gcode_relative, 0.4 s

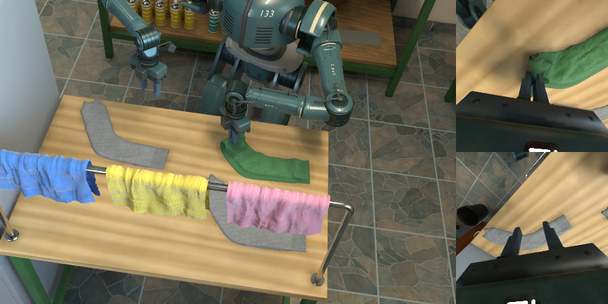R 447 -178 974, 0 0 -100, 17 99 0, 44. L 400 107 850, 2 4 -100, 51 86 4, 6. Base. Camera 1440 508 2210, -57 -23 -79, -45 89 7

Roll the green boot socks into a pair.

T2 G91 G1 X7.3 Y11.6 Z8.7 A-11.5 B6.7 C-0.8 S5.1
